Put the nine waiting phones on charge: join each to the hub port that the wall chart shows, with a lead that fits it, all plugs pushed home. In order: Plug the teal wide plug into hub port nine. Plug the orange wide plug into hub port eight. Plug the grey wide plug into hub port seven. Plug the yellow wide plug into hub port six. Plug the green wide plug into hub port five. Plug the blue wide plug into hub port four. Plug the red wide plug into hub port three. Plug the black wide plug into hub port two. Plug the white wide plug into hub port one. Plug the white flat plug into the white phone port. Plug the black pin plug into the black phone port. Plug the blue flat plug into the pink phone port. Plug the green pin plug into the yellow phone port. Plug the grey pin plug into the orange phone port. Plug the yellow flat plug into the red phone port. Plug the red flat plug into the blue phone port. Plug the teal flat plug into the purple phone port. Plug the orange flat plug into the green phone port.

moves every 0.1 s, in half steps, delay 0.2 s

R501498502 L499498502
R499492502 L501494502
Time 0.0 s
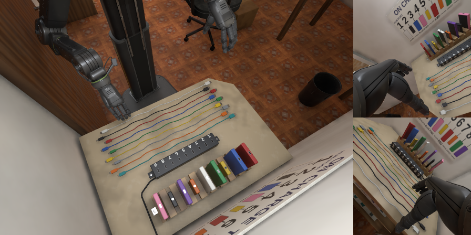C564 R445662340500600500561500420081t513490603i518589604m503590605r489590602l476588586e377632409 L530608370500600500440500580081t513510603i518411604m503410605r489410602l476412586e563534441

R499478502e501482498 L501480502e500482500
R499462502e500464500 L501462504e500464500
R501452502e502450499 L499452504e501452498
R501456502e502454499 L499456504e501456498
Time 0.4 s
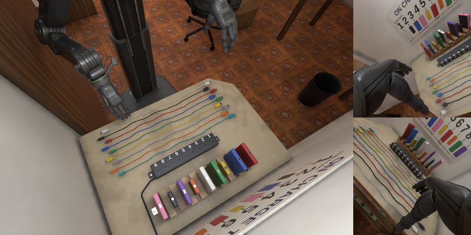C564 R444660340500600500561500420081t513490603i518589604m503590605r489590602l476588586e377631409 L530606370500600500440500580081t513510603i518411604m503410605r489410602l476412586e563533441

R501472502e502470499 L499472504e501472498
hold
hold
hold
